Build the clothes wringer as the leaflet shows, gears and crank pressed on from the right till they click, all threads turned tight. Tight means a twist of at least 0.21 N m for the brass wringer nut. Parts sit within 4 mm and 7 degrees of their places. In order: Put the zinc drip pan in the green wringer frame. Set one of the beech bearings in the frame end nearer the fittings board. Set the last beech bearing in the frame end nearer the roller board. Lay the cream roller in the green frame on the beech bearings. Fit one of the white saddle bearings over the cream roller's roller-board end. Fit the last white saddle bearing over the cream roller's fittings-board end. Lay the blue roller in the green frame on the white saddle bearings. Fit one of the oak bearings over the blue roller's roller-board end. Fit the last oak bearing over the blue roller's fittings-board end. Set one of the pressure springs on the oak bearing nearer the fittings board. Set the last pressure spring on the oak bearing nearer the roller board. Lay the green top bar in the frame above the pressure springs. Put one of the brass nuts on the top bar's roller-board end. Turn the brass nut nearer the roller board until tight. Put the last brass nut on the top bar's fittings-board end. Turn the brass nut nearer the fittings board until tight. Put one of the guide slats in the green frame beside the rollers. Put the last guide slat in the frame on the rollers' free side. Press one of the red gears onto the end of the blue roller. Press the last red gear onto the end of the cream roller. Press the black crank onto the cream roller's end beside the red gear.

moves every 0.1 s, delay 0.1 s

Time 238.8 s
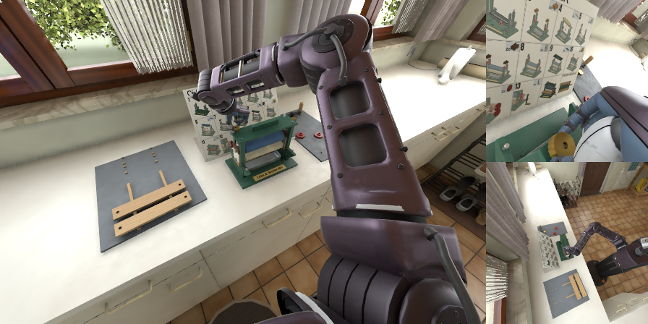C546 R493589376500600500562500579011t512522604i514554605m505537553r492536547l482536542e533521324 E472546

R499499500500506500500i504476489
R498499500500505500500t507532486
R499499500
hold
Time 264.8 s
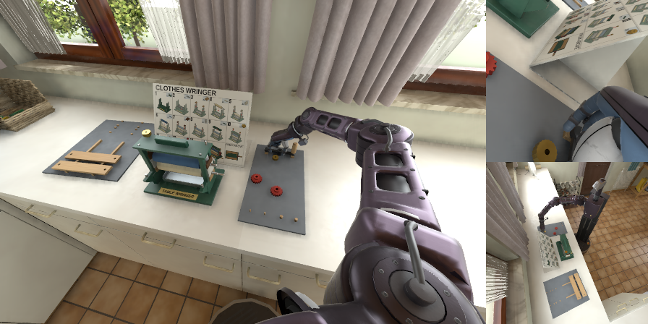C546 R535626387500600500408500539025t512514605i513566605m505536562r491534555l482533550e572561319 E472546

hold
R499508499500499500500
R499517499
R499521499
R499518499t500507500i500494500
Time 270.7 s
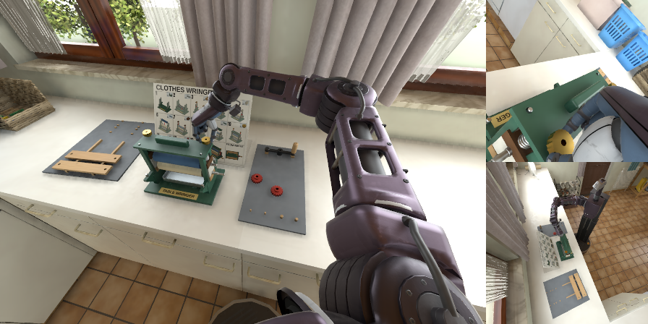C546 R471587359500600499401500487011t513524604i513557605m506537553r492536547l482535543e548544328 E472546

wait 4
R500499498
R499499497500503499500
R499499497501521499500
R499499497501540499500
R499499497501550501500
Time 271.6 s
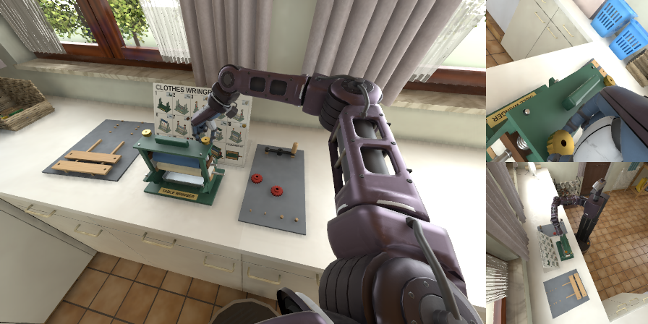C546 R470587359502600500401502513011t512524604i513557605m506537553r492536547l482535543e552541327 E472546

R499499498500551501500e503472493
R499499499500552501500
R499499499500555500500e484481499
R499499499500558500500
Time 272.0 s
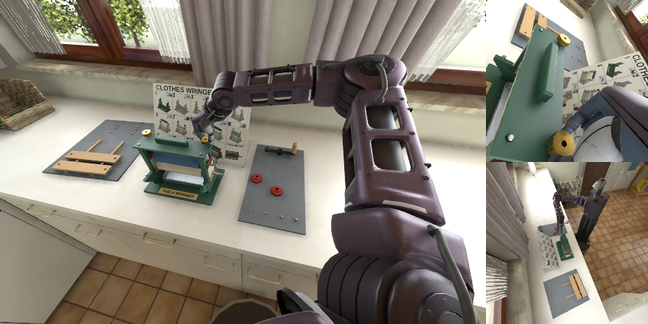C546 R470588359501600500432501573011t511524604i513557605m506537553r492536547l482535543e550531325 E472546

R499499500500560500500
R499500500501562500500e451478498
R499500499501562500500e440465489
R500499499501554500500t501511497i501489497e441463483
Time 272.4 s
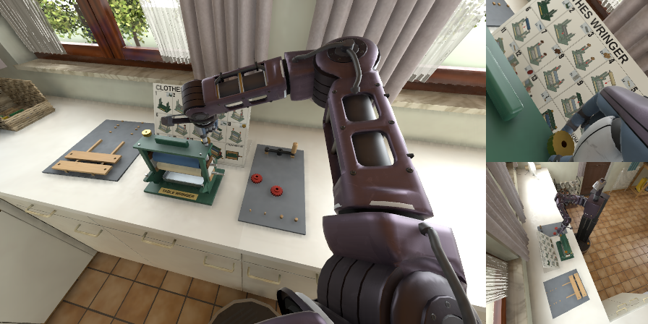C546 R470587359500600499506501600011t511523604i513556605m506537553r492536547l482535543e533523324 E472546

R500499500501536500500t500502500i500498500e459476486
R500499500500509500500t500499500i500502500
R501500499500476500500t501497500i500504500e518496500
R500500498499452500500t501497500i500504500e543505505
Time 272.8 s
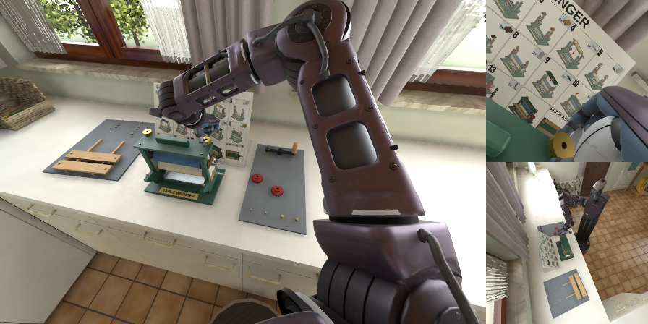C546 R471587359500600500525500597015t510520604i513558605m506537553r492536547l482535543e526517321 E472546

R500500497499441500500t501498500e559525512
R500499498500439500500t500498500
R500499499501439501500t501499500m500499504r500499504l501498502
R499499498501442501500t501499500m500499506r500499503l500498504
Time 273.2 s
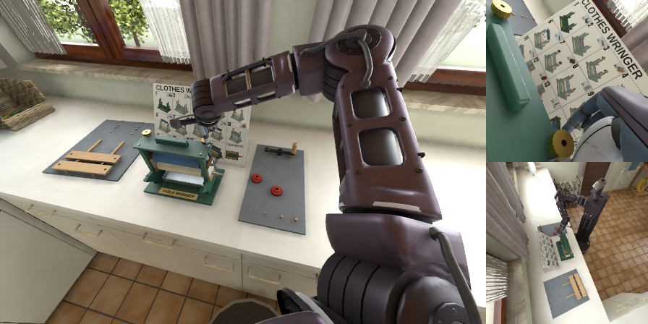C546 R470588359501600499449501586019t511518604i513561605m506537554r492535548l482534543e545526324 E472546

R498499497500445501500i500501500m500499506r500498503l500499503
R498498498500448501500t501503500i500498500m500500506r500499506l500500505e517532505
R499498499500449501500t501505500i500495500e507543509
R501500500500447501500
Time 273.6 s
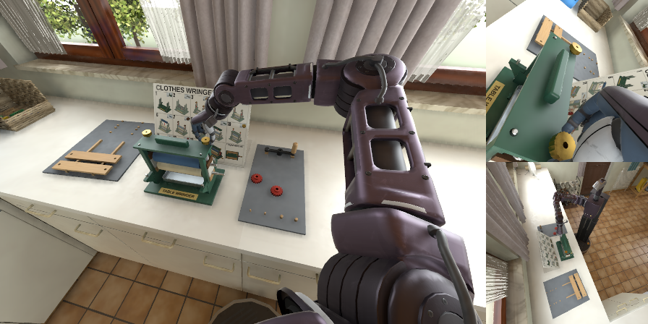C546 R470587358501600500405501533015t512520604i513559605m506536561r492533555l482533549e552537326 E472546

R501500499500454501500t500504500i500495500
R499500498500470501500t500504500i500499500
R499499497501497500500t500501500i500497500
R499499498501526499500t500508498i501491498m500500499r500500499
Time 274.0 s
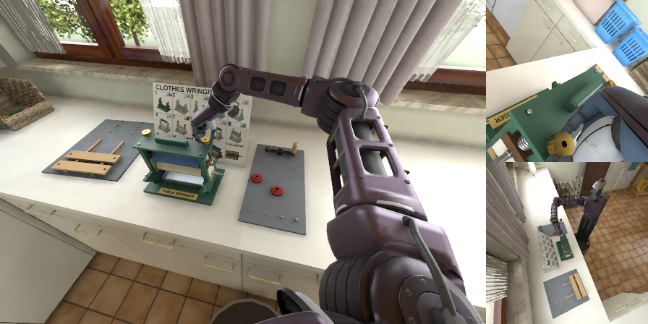C546 R470587358500600499400500492013t513521605i512558606m506536562r492534556l482533550e549544328 E472546

R500499498501546499500t501515496i503484496m500500497r500500497l500500498
R499499499500551500500t502518494i503481494l501500498e509474493
R499499499500552501500m500500497
R499499499501554501500t504518494i502480493m500500497r500500498l501501498
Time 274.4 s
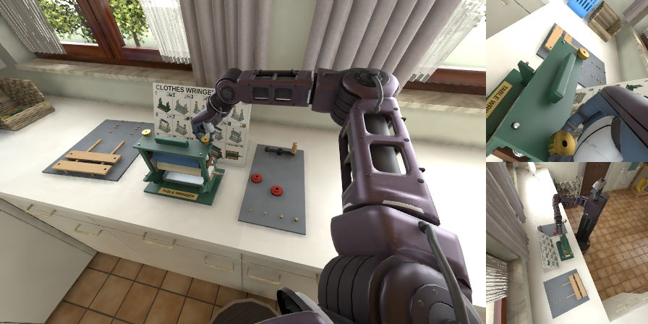C546 R470588359501600499415501553011t511523604i513556606m506536559r492534553l482533548e553536325 E472546

R499499499501558500500i502481493r500500498l500500498
R499499499500560500500m500500497r500500498l500500498
R499499499500562500500i503481494r500500498l500500498e455476499
R499499499501561500500e443463491
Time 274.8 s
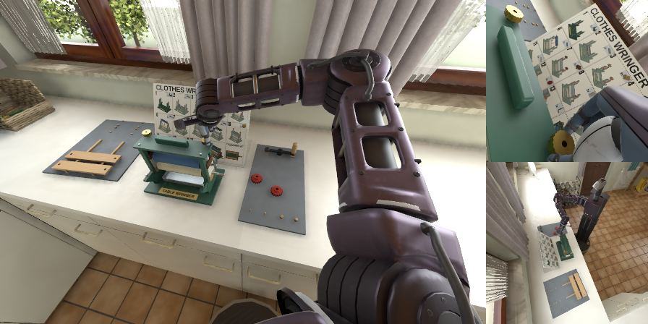C546 R470588359500600499477501597011t512523604i513556605m506537555r492534551l482533545e542529326 E472546

R500499499501560499500t502515496i502485496m500500498r500500498e435457483
R500498500501544500500t501506499i500494499m500500499r499500500e449469484
R500498500501522500500t500499500i499501500m500500501r500500501l500500501
R501499500500489500500t501497500i500503500e507493497
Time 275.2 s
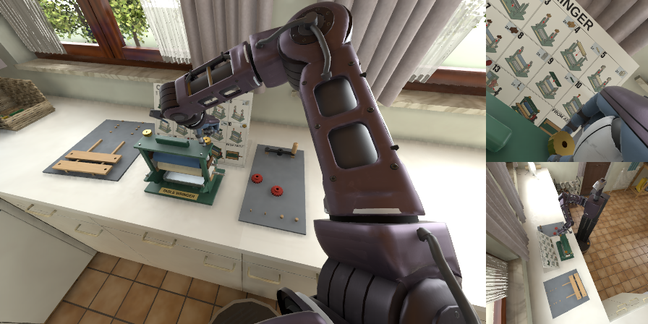C546 R471588359500600500535500594013t511522605i513557606m506536554r492534550l482534545e524517321 E472546

R501500499499461500500t501496500i500505500
R500500497499443500500t501496500m500500503r500500502l500500501e557521511
R499499497500439500500m500500505r500500503l500499503e562534513
R500499498500439501500m500500505l500499503
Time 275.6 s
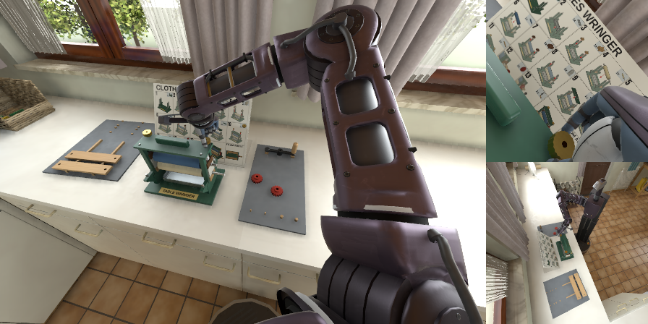C546 R470588359501600499475501597019t513517605i513561606m506536558r492533552l482533547e540523324 E472546

R500499499500440501500r500500503l500500503
R499499498500444501500m499500502
R498499498501447501500t500501500
R498499499501449501500t500506500i500493500e510535507
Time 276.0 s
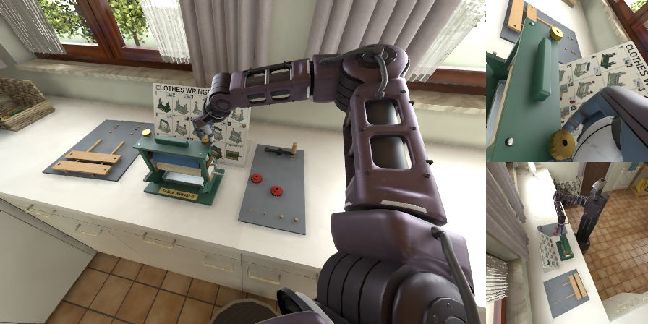C546 R470588358502600499420502560020t513516605i513562606m505536561r492533555l482533549e550529324 E472546

R499499499500448501500e500546510
R501500499500449501500t500505500i500492499
R501500498500464501500t500501500i500496499
R500499498500485500500t500506498i501489497
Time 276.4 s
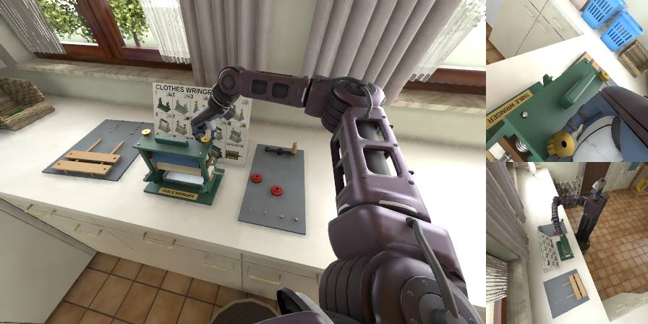C546 R470587358500600500400500498013t513521605i512558606m505536562r492533555l482533550e551543327 E472546

R500499498500515499500t501514496i503483495m500500498r500500498l501500498
R500499498501539499500t501519494i504479493m500500497
R500499498501551500500t501518495r500500497
R500499498501553501500m500500497l500500498
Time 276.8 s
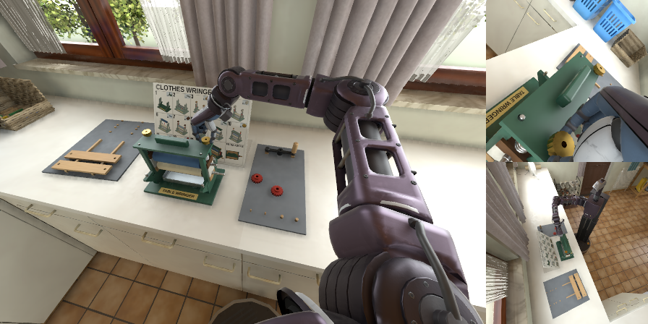C546 R470587358501600500405501531011t510523604i515556606m505536559r492533553l482533548e553541326 E472546

R500499499500555501500t505516495r500500498
R499499499501556500500m500500497r500500498l500500498
R499499499501559500500e471480502
R499499499501561500500t506516495m501500497r500500498l500501498e457472500
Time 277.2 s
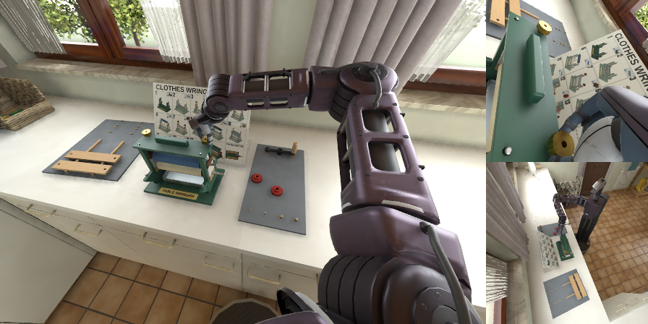C546 R470588359501600499452501587011t511523604i515555606m505536556r492533551l482533546e548534326 E472546

R499499499501561500500e446460493
R500499498501561499500e436455485
R500499499501550499500t503509498i500490497e442463483
R500498499501532499500t499500500i500500501m499500501r500500501l500499501e462478487
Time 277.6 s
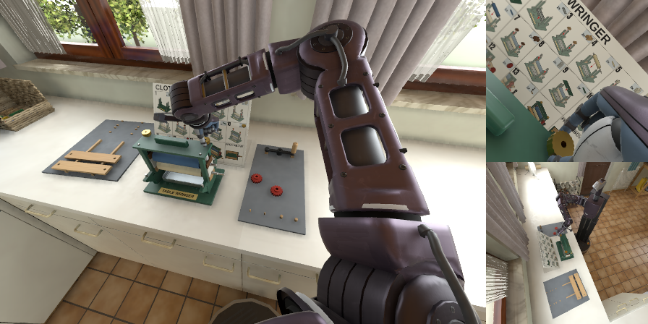C546 R470588359500600499526501597011t512522604i515555606m506536554r492533549l482534544e527519322 E472546

R500498499501503500500t499498500i500502500
R500499499500471500500t500496500i501504500
R500500498500449500500t500496500i501504500e549512508
R500499497500440500500i501503500e559527511
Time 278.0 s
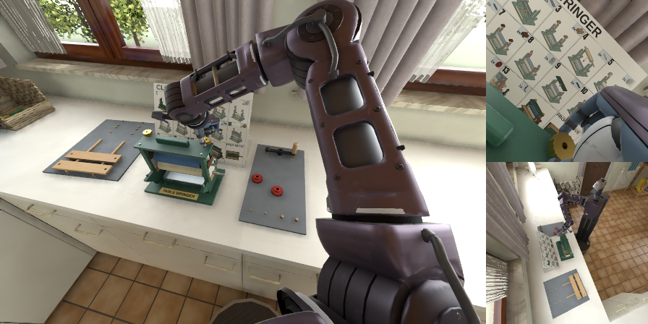C546 R470588359500600499503501600017t511518604i515559606m505536555r492533550l482533545e532519322 E472546

R500499498501450500500t500499500i499502500m500500502r500500501l500500501
R500499499501473500500t501500500i498501499m500500504r500500503l500500502
Rm500500505l500500503
R497499498500499500500m500500505r500501503l501500503
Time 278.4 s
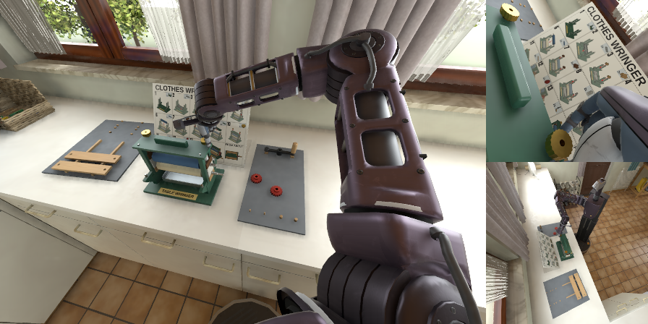C546 R470588359501600500459500591019t512517604i514561605m505536559r492533553l482533547e543525324 E472546

Rt501500500i499501500r499501503
Rr500500502l500500501
R501499499i499500500r500500501l500500501
hold
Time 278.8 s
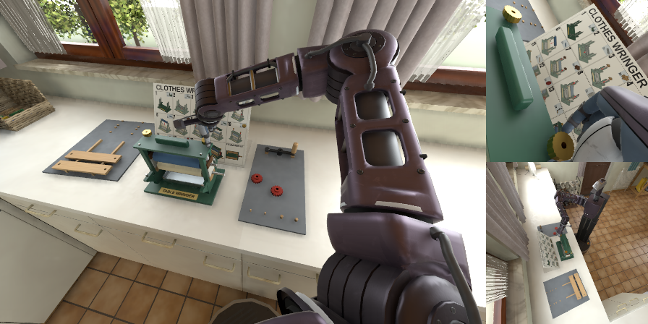C546 R470588359501600500459500591019t512517604i513562605m505536562r492534555l482533549e544525324 E472546

hold
R500500497
R500500498
hold
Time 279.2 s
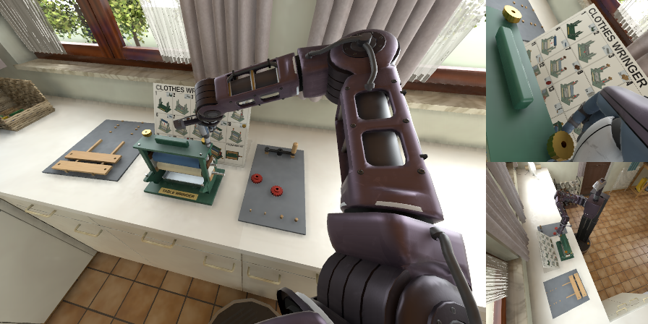C546 R470588359501600500459500591019t512517604i513562605m505536562r492534555l482533550e544525324 E472546

hold
hold
R498500498500478500500
R498500498500457500500
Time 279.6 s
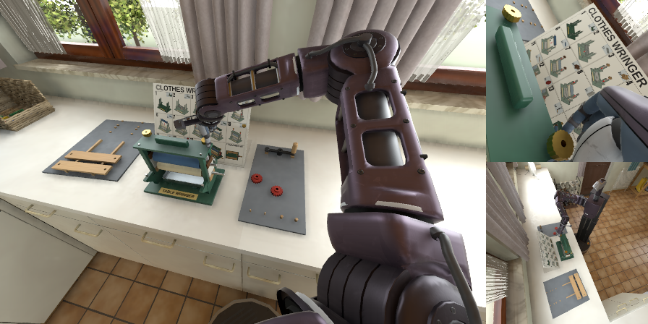C546 R470588359501600500452501588019t512517604i513562605m505536562r492534555l482533550e546526324 E472546

R499499499500447500500
R500499499500448501500
R499499499500449501500t500504500i500495500e509539508
R499500499500447500500
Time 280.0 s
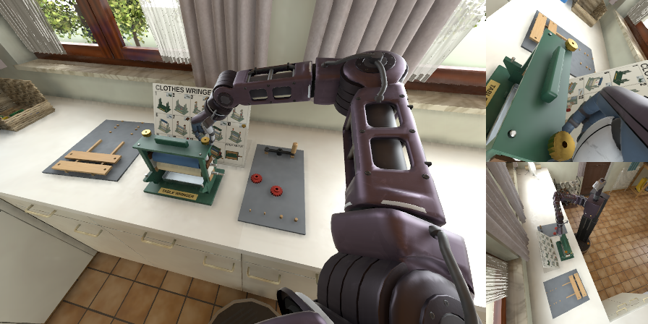C546 R469588358501600500407501537018t513518604i513561605m505536562r492534555l482533550e552536326 E472546

R500500499500451500500t500504500i500495500
R499499498500465501500t500504500i500495500
R499499497500488501500t500501500i500497500
R499500498501518500500t500509498i501491498m500500499r500500499l500500499
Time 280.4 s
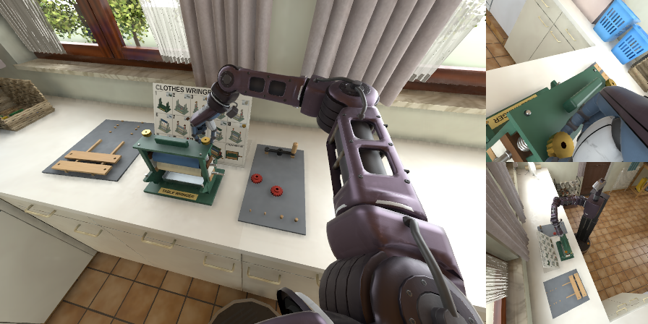C546 R470588358500600499400500491015t513519605i513557606m505536562r492534555l482533550e549544328 E472546

R499500499501541499500t500516496i502486495m500500498r500500497l500500498
R500499499501551500500t501519495i502483494m500500497
R499499498500551500500t502519494i502483494l501500498
R499499498500554501500t504518495m500500497r500500498l501500498
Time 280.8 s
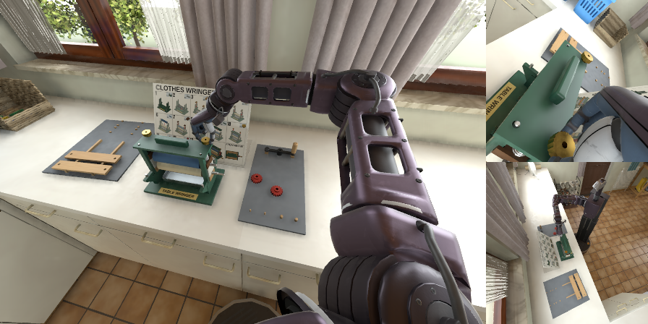C546 R470588359501600500412501548011t511522604i512555605m505536559r492534553l482533548e553537326 E472546

R499499499500558500500r500500498
R499499499501560500500m500500497r500500498l500500498
R499499499501561500500e458478500
R499499499501561500500m500500497r500500498l500500498e446465493
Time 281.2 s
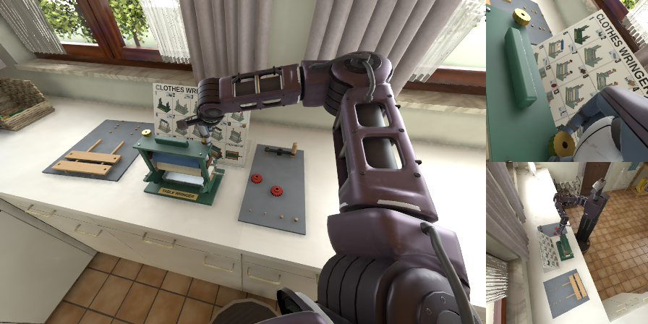C546 R470588359500600499471501596011t511522604i512555605m505536556r492534550l482533545e543530326 E472546

R499499499500562499500i503484495e435457485
R499499499500550499500t502508498i501492498m500500499e443465483
R499498499501530499500t500499500i500501500m500500502r500500501l500500501
R500499499500499500500t500497500i499502500m500500502e496491494
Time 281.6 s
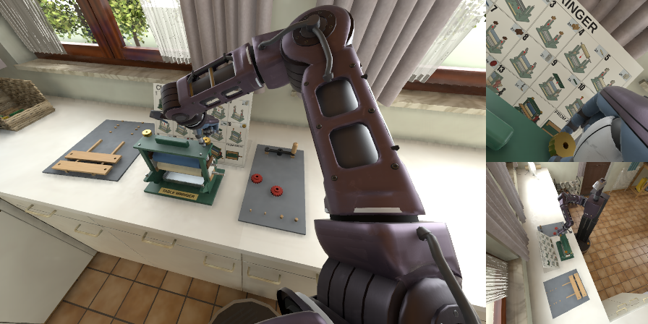C546 R470588359500600500535500594012t510521604i513556605m505536554r492534549l482533544e523518321 E472546

R501500498500469500500t501496500i500504500e526498501
R501500497499448500500e551514509
R500499497500440500500t500498500e561531514
R500500499500440500500t500499500i500501500m500500503r500500502l500500501
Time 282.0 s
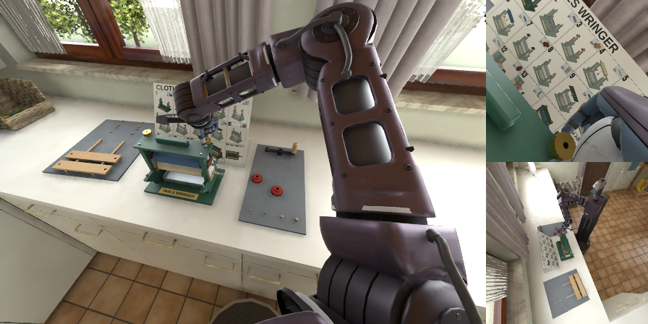C546 R470588359501600499480501598018t511518604i513560605m505536556r492534550l482533545e538522324 E472546

R500499499500440500500t501499500i500501500m500500504r500500503
R499499498500443500500i500501500m500500505l500500501
R498499498500447501500i500501500m500501503r499501503l500500501
R498499498500450501500t501505500i500495500m500501503r499500503l500500504e513533506
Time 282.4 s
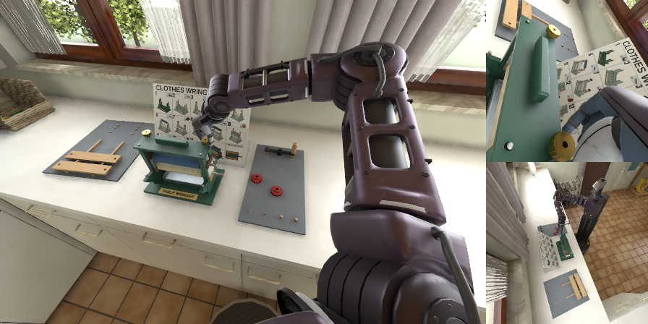C546 R470588358501600500418501557019t512517604i513561605m505536561r492534553l482533547e551531325 E472546

R499499499500449501500i500495500e504544509
R501500499500448500500i500495500r500500501e493546510
R501500499500459501500t500498500i500495500
R499500498500476501500t500502499i501496499
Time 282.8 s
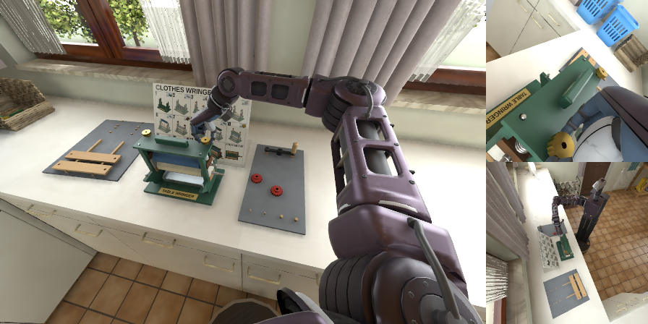C546 R470588358500600500400500496015t513520604i512558606m505537562r491534556l482533550e549546328 E472546

R499500498501507500500t500510498i502490497m500500498r500500498l500500498
R500500498501533499500t501518496i502485495m500500497
R500499498500549499500t502520495i502485495r500500497l501500498e515477493
R499499499500553500500i502484495m500500497l501501498
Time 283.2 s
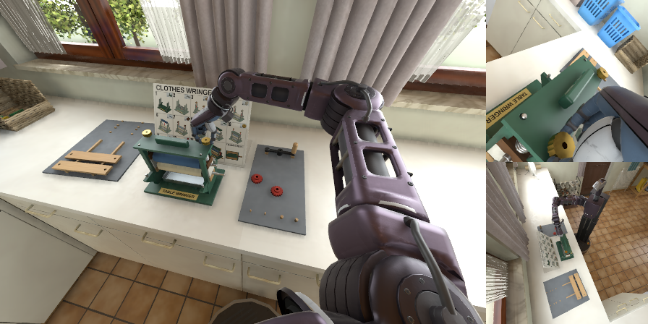C546 R470588358501600500403501526012t512522604i513556605m505537560r492534553l482533548e552543327 E472546

R499499500500554501500t502516495r500500498
R499499500501556501500m500500497r500500498l500500498
R499499500500558500500r500500498l500500498e475480501
R499499500500560500500e463474500
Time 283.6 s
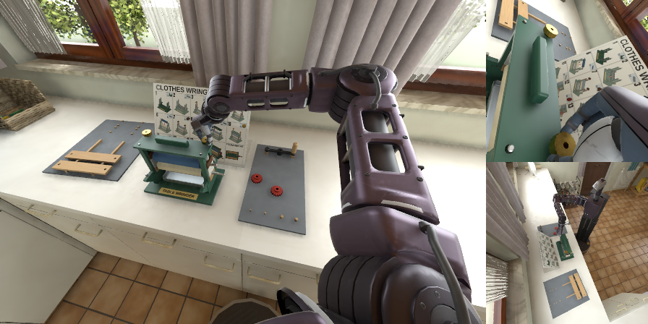C546 R470588359501600499446501584012t513522604i514556605m505537557r492534551l482534546e548535326 E472546

R499499500500561500500t502515496m500500498r500500498l500500498e450464495
R500499499501562500500t502509498i501489497m500500498r500501498e439458488
R500499499501556500500t501505499i500494499r500500499l500500499e439461483
R500499499501538500500t500501500i500499500m500500501r500500501l500500501e456474485
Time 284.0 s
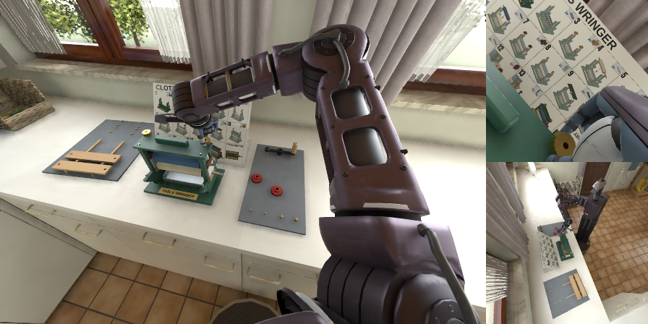C546 R470588359500600499522500598013t513521604i513556605m505537555r492534549l482534544e528520323 E472546

R501499499501513500500t499499500i500501500
R501499498500480500500t500497500i501503500
R501500498499454500500t500497500i500503500e543509507
R500499497499441500500e558523511
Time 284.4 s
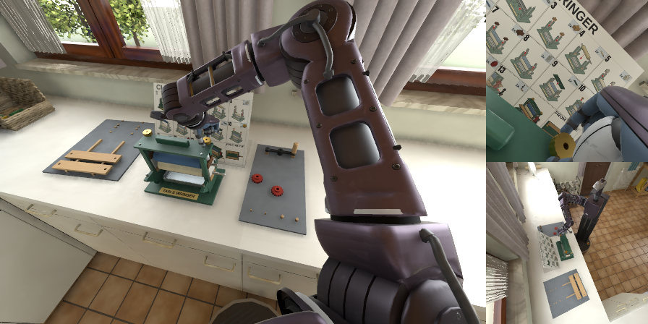C546 R470588359501600499509501600017t513519604i514559605m505537556r492534550l482534545e530518322 E472546

R500499498500439500500e558531510
R499499498501440501500i500501500m500500503r500500502l500500501
R498499498500441501500m500500504l500500502
R498498498500445501500t500499500i499501500m500500505l500500502
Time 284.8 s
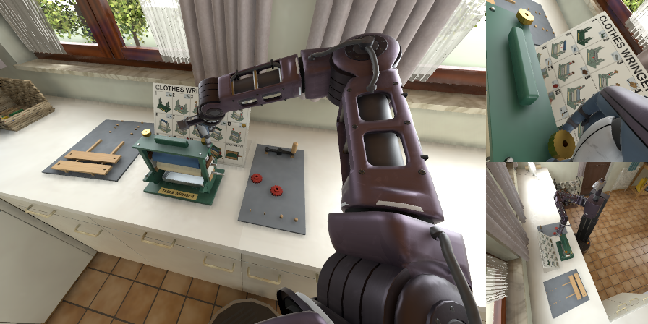C546 R470588358502600499434502575018t513518604i513560605m505537558r492534552l482534546e548528324 E472546

R499498499500449501500t500501500i499499500m500500504r500500504l501499504
R499499499500449501500t500505500i499495500e508540508
R500500499500447501500e497549511
R501501499500453501500t500504500i500494500
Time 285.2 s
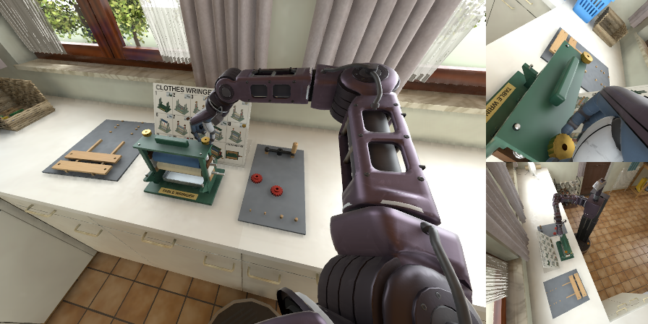C546 R470588358501600499401501517015t513520604i512558606m505537562r492534555l482533550e551541327 E472546

R500500499500468501500i501496499
R499499499501494500500t500509498i502489497m500500498r500500498l500500499
R499499498501524499500t501515496i503485495m500500497l500500498
R500499498501545500500t500509498i501493498r500500497
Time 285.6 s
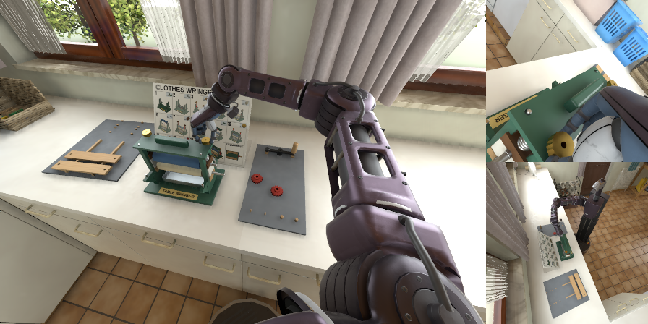C546 R470588358501600500400501502012t512521604i513555605m505537560r492534554l482533549e550545327 E472546

R499499498501553501500t501508498m500500497l501500498
R499499498500554501500t502509498i500491498r500500498l501500498e503477495
R498499499500555500500t503511497i501488496m500500497r500500498
R498499499500557500500t504513496i502485495r500500498l500500498
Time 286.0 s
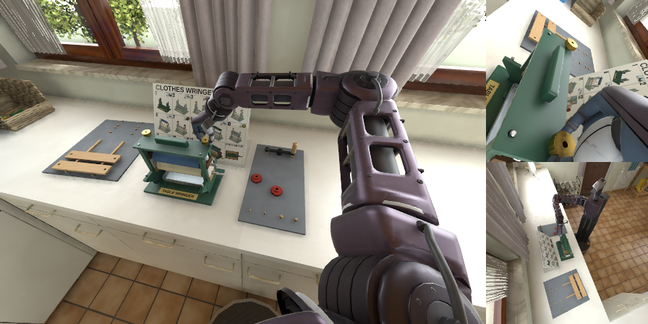C546 R470588359501600499420501560012t512522604i513556605m505537558r492534552l483533547e553539326 E472546

R498499499501559500500t503515496i502484495m500500497r500500498l500500498e468480502
R499499499501560500500t503517495i502484495r500500498e455468498
R499499499500560499500m500500498r500500498l500500498e443458491
R499499499500560499500t503514496i502487496e436457484
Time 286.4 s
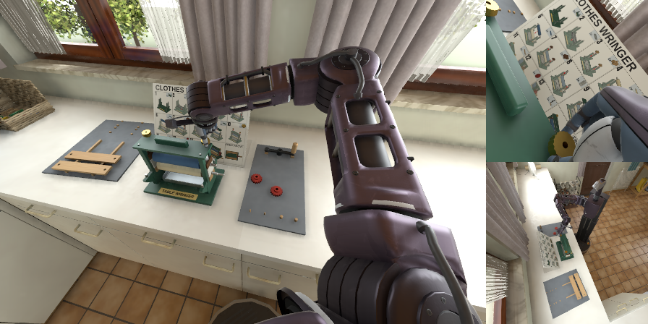C546 R470588359500600499495501600012t512522604i513555605m506537554r492533549l482533545e536526325 E472546

R499498499501546499500t501506499i501494499r500501500l500501500e447468484
R500498499501525499500t500499500i500501500m500500501r500500501l500500501e469482489
R500499499500492500500t501497500i500502500
R500499499500464500500t501496500i500503500
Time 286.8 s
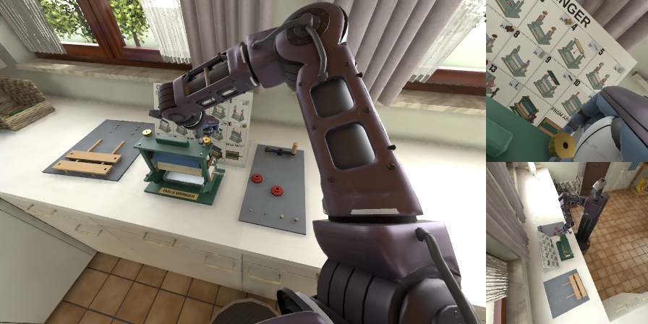C546 R470588359500600500531500595015t511520604i512557605m506537554r492534549l482533545e524518321 E472546

R500499497500445500500e552514508
R500499497500441500500i500502500m500500501r500500501l500500501
R500499498500456500500t501499500i500502500m500500504r500500502l500500502
R499499499501479500500i500502500m500500505l500500503
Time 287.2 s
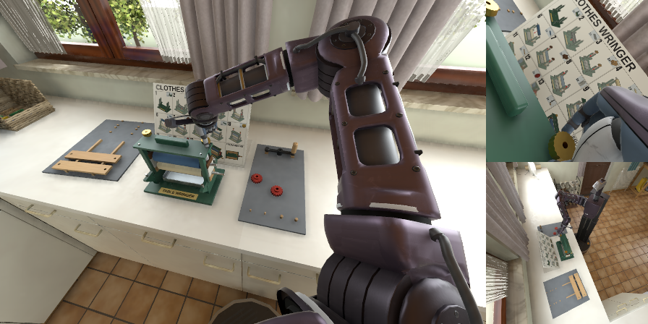C546 R470588359500600500463500593019t512517604i512560605m506537556r492533551l482533546e541523323 E472546

Rm500500505r500500502
Rm500500504l500500502
Rm500500502r500500502
R501500499499493500500m500500501l500500501
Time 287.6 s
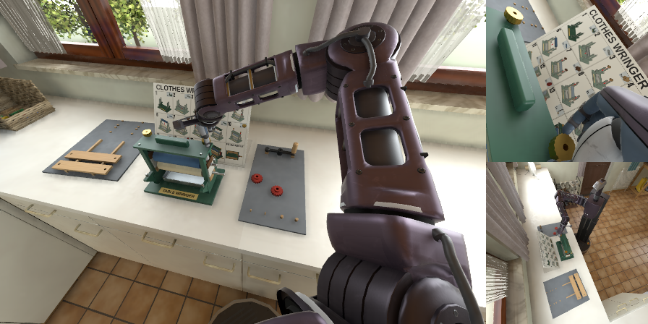C546 R470588359500600500459500591020t513517604i512561605m506537562r492533553l482533549e543523323 E472546

R501500498499474500500r500500502l500500501
R500500498500456500500r499500502
R500499498500449500500
R499499499500449501500i500499500m500500501e517531506
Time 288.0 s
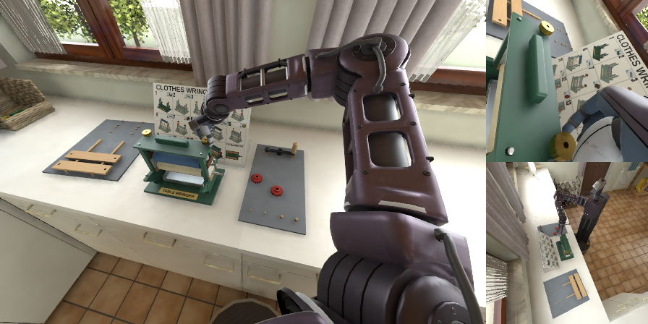C546 R470588358501600499422501563020t513517604i512561605m506537562r491533555l482533549e550528324 E472546

R498499499500449500500t500504500i500495500l501500501e509546510
R499500499501447500500e497551512
R501500499500453500500t500504500i500495500
R500500498500468501500t500498500i500495500
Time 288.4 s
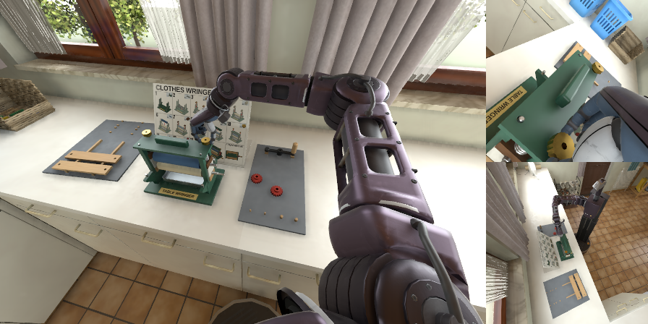C546 R470588358501600499400501501014t513520604i512557605m506536562r491533555l482533550e550545328 E472546

R499499498501494501500t500503500i501496499
R499499498501523500500t501510498i502490497m500500498r500501498l500500498
R500499498501545499500t501518495i502485495m500500497r500500497
R500498498500553500500t502518495i502485495l501500498
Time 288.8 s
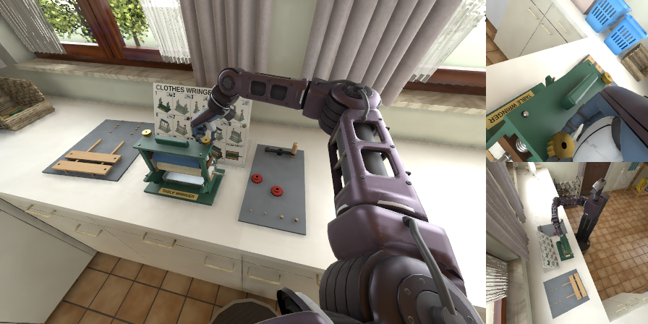C546 R470588358501600500402501519012t512521604i513555605m506537561r491534554l482533549e552543327 E472546

R499498498501554500500t502518495i502483494m500500497r500500498l501500498
R499498499501555500500t504517495m500500497r500500498e491479498
R499498499501556500500r500500498l500500498
R499499499501559500500m500500497r500500498l500500498e468478501
